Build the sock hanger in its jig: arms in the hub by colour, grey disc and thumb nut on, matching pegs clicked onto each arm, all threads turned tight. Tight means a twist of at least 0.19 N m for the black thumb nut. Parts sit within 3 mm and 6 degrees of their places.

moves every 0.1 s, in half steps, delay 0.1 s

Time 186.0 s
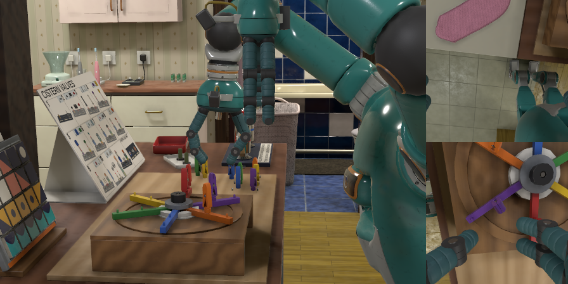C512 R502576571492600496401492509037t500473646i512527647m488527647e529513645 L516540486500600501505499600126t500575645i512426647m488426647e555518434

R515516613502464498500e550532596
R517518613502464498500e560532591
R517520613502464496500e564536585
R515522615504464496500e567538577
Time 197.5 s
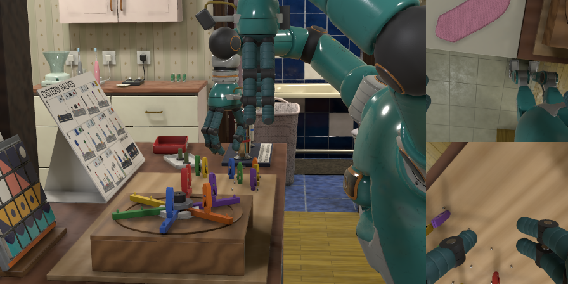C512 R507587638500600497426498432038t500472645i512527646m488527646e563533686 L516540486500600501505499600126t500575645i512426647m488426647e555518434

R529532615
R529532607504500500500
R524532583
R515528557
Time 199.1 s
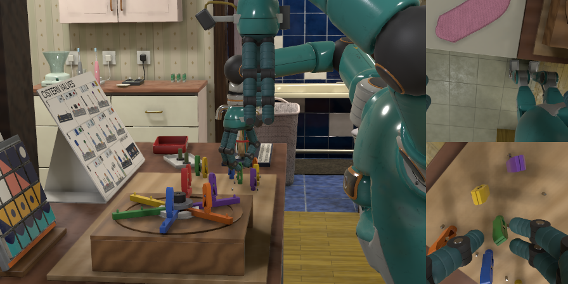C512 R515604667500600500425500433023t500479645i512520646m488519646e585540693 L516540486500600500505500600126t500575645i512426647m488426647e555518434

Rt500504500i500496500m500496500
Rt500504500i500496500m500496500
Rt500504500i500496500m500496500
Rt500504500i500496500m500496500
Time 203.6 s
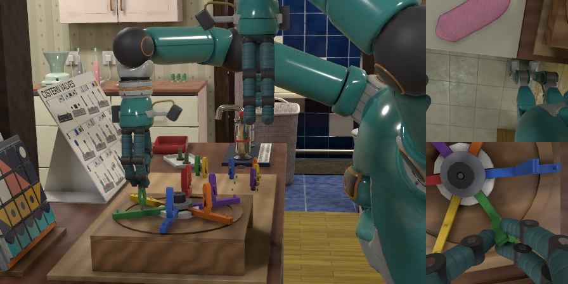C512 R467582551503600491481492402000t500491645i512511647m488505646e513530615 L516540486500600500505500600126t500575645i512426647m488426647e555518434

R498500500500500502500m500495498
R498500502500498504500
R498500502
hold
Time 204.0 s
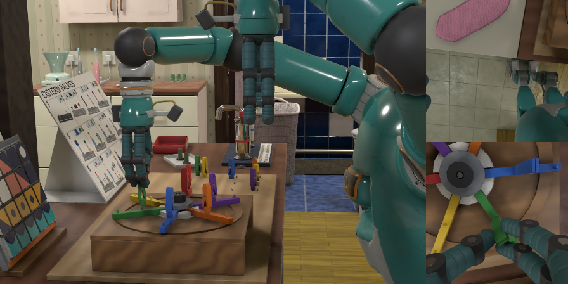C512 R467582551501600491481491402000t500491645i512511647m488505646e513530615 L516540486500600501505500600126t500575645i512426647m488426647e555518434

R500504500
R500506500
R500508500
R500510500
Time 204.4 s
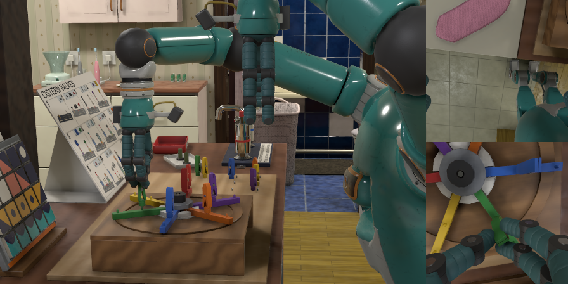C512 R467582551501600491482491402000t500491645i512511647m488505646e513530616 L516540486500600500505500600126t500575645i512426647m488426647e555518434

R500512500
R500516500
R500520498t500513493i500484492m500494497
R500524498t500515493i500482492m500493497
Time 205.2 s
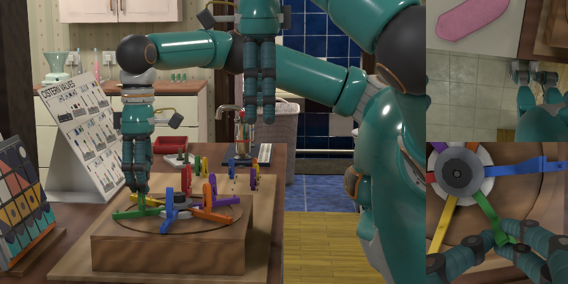C512 R467585551500600490482491402000t500492644i512510646m488504645e512531616 L516540486500600500505500600126t500575645i512426647m488426647e555518434

R500502500
R500500502
hold
R500500500t500513494i500483492m500496498
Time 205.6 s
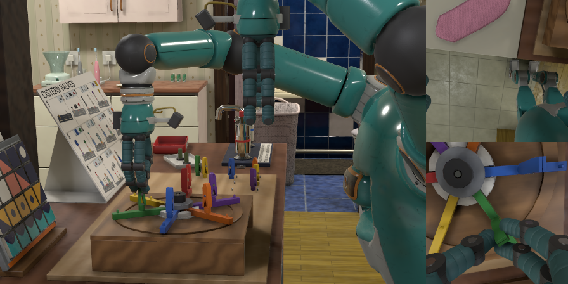C512 R467585551501600491482491402000t500492644i512511646m488504645e512531616 L516540486500600501505500600126t500575645i512426647m488426647e555518434

Rt500510495i500485493m500498499
hold
Rt500508496i500488495m500498499
R500506500t500503499i500496499m500499500
R500510500t500499500i500501500m500501500
Rt500498500i500502500m500502500
R498510500t500497500i500503500m500504500
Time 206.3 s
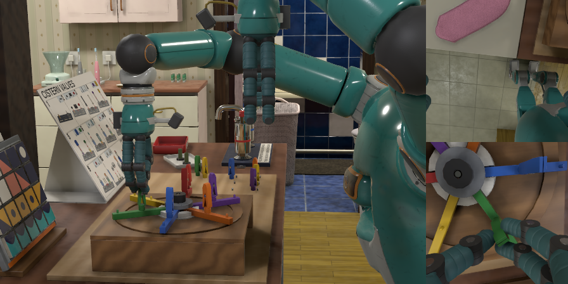C512 R467585551501600491482491402002t500490645i512512647m488505646e512531616 L516539486500600500505500600126t500575645i512426647m488426647e555518434

R500504500t500496500i500504500m500505500
R500494500t500486501i500512500m500516501
R500466500t500485501i500513500m500518501
R502444502500502500500m500515501
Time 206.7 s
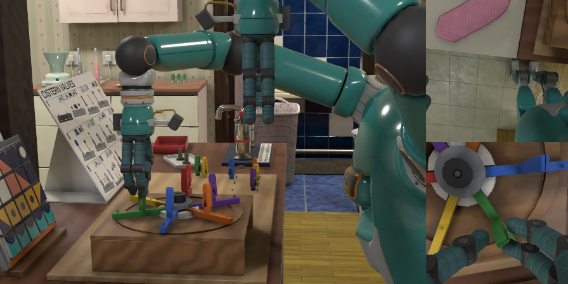C512 R467585551501600491482491402020t500480645i512520647m488515646e512532616 L516540486500600500505500600126t500575645i512426647m488426647e555518434

R509448516500506500500e512468509
R520466537500512500500t500498500
R535484567502520500500
R548496592502526500500
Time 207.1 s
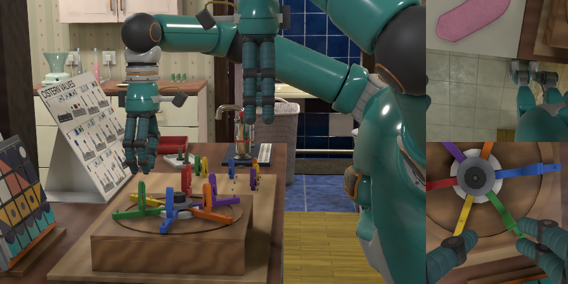C512 R470576557500600491475491403037t500472646i512527647m488526647e514526620 L516540486500600501505499600126t500575645i512426647m488426647e555518434

R555502606502530500500e537482615
R557508608502530498500e547484610
R557512608504530498500e553490604
R557512606504530498500e556498600
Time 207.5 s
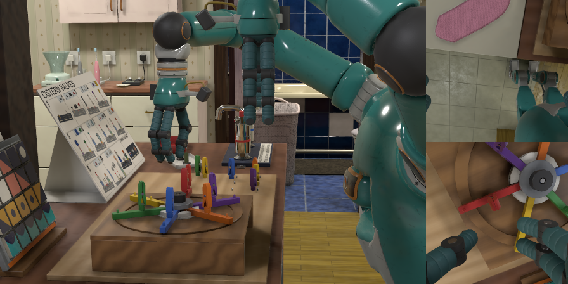C512 R481576579498600493455493411038t500472646i512527647m488526647e522522643 L516540486500600501505499600126t500575645i512426647m488426647e555518434

R557514606502532498500e562504595
R557518608502532496500e568510591
R557518608504530496500e574514585
R557518606504530498500e579518579
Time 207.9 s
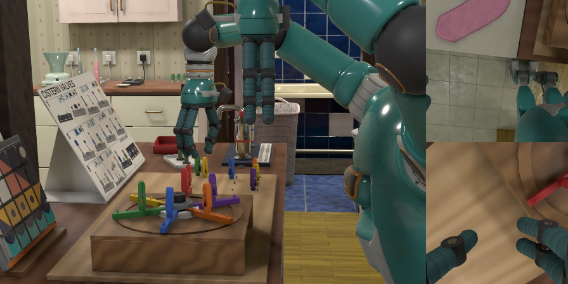C512 R494580602498600495435494424038t500472646i512527647m488526647e536523665 L516540486500600501505499600126t500575645i512426647m488426647e556518434

R557520606504530498500
R557520606502530498500
R555522606502532498500
R555524606504532496500
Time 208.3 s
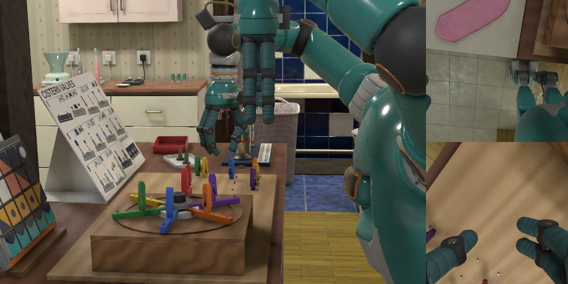C512 R506584626497600497420496441038t500472646i512527647m488526647e555528681 L516540486500600501505499600126t500575645i512426647m488426647e555518434

R555526604504530496500
R556528602502530496500
R554530602502530498500
R550532594502528498500
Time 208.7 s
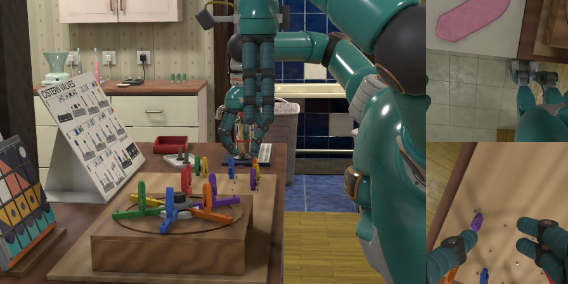C512 R518590648499600499408499461038t500472646i512527647m488526647e577537691 L516540486500600501505499600126t500575645i512426647m488426647e555518434

R537532572502522498500
R524530547502514498500e542522504
R511520522502508498500
R502506506
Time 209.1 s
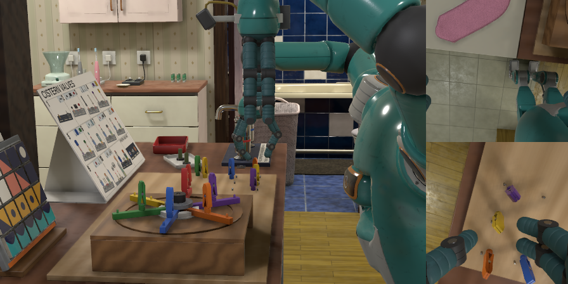C512 R525596662500600499403500475038t500472646i512527647m488526647e593543693 L516539486500600501505499600126t500575645i512426647m488426647e555518434

hold
hold
hold
R500510500500502500500t500504500i500496500m500495500
R500520500500504500500t500505500i500495500
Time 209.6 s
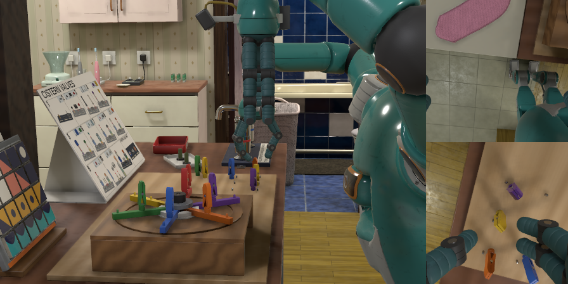C512 R525597662500600500403500475038t500472646i512527647m488526647e593544693 L516540486500600500505500600126t500575645i512426647m488426647e555518434

R500528502500504500500t500505500i500495500m500494500
R500530500500504502500t500505500i500495500m500494500
R500526500t500505500i500495500m500494500
R500518500500502500500t500505500i500495500m500494500
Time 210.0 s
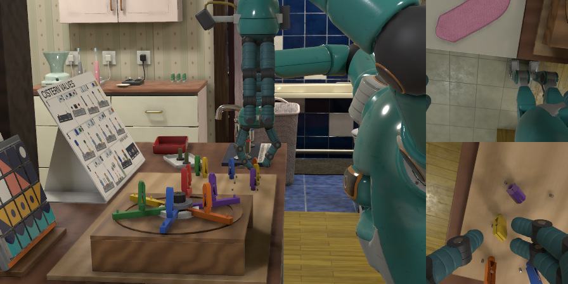C512 R525603662500600500402500478025t500479646i512521647m488519647e594544693 L516540486500600500505500600126t500575645i512426647m488426647e555518434

R500510500t500505500i500495500m500494500
Rt500505500i500495500m500494500
Rt500505500i500495500m500494500
R500500500t500505500i500495500m500494500
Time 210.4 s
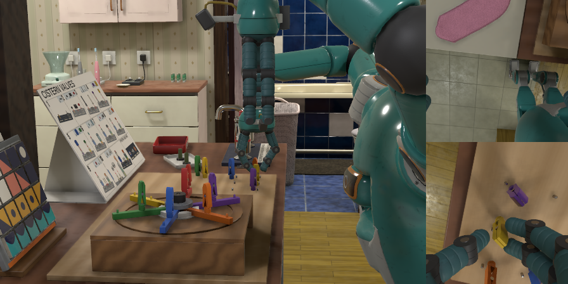C512 R525604662500600500402500479012t500485646i512515647m488512647e593544693 L516540486500600500505500600126t500575645i512426647m488426647e555518434

Rt500505500i500495500m500494500
Rt500505500i500495500m500494500
Rt500501499i500499499m500498499
Rt500508496i500494497m500494497
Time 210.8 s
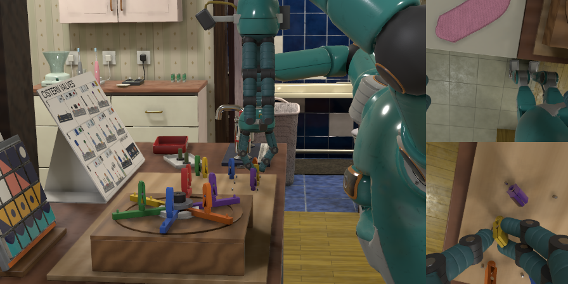C512 R525604662500600500402500479004t500489646i512512647m488507648e594544693 L516540486500600500505500600126t500575645i512426647m488426647e555518434

R500494500t500515492i500488494m500490494
R500486500t500519490i500485493m500487493
R500472500t500517491i500485493
R500464500i500484493m500491496
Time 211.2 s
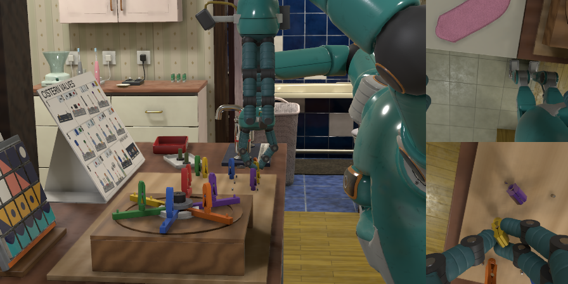C512 R525602662500600500402500479000t500492644i512511646m488503645e594544693 L516540486500600500505500600126t500575645i512426647m488426647e555518434

R500462500i500483493
R500466500m500493497
R500480500i500483492m500494497
R500494500
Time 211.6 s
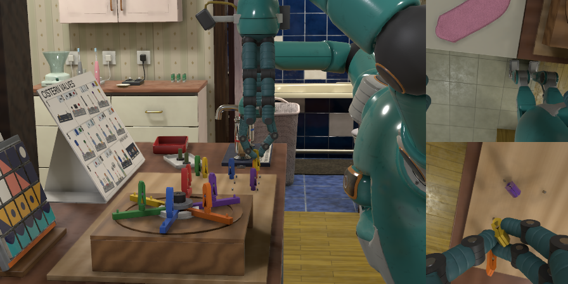C512 R525595663500600500402500479000t500492644i512512647m488502644e594543693 L516540486500600500505500600126t500575645i512426647m488426647e555518434

hold
hold
R489480484500508500500
R478462465500518500500i500482491m500495498
R465460439500526502500
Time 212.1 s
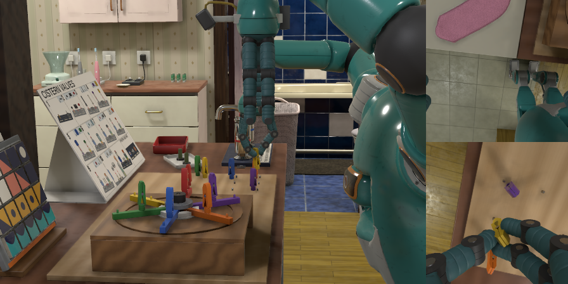C512 R524593661500600500402500481000t500492644i512512647m488502644e592543693 L516540486500600500505500600126t500575645i512426647m488426647e555518434

R454466420498534502500
R448472408498538504500
R448476408498538504500
R448480408498538504500e412462466
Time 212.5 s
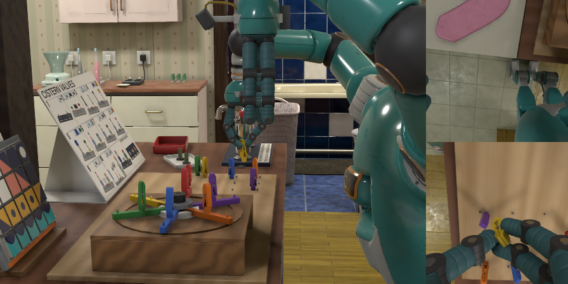C512 R515585645498600499400498505000t500492644i512512646m488502644e576536691 L516540486500600500505500600126t500575645i512426647m488426647e555518434

R448482408498538504500e412460456
R448484406500538504500e414458448
R448488406500538504500i500481491m500496498
R448490408498540504500
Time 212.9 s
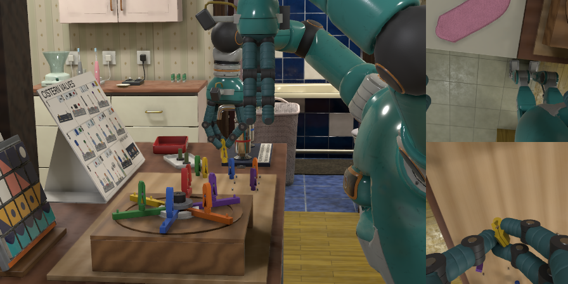C512 R504581625496600500405496532000t500492644i512512646m488502644e556528682 L516540486500600500505500600126t500575645i512426647m488426647e555518434

R448492408498540504500
R448492408500538504500
R446492406500538506500e434472417
R446492406500538506500e440474411
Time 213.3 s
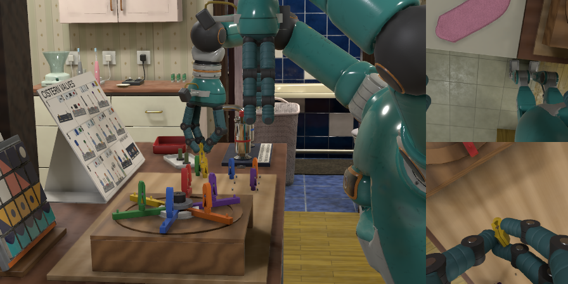C512 R493579605494600501418494558000t500492644i512512646m488502644e539522667 L516540486500600500505500600126t500575645i512426647m488426647e555518434

R448494406500538504500e444480404
R448498406500538504500m500497499e450486402
R448500408502538506500
R448502410502536506500
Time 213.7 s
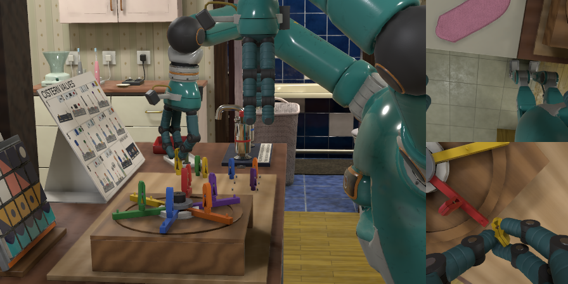C512 R481578585492600504438492578000t500492644i512512646m488502644e527517646 L516540486500600500505500600126t500575645i512426647m488426647e555518434

R452506416500534504500
R465514437500526504500
R478520463500516502500
R489514482500506502500
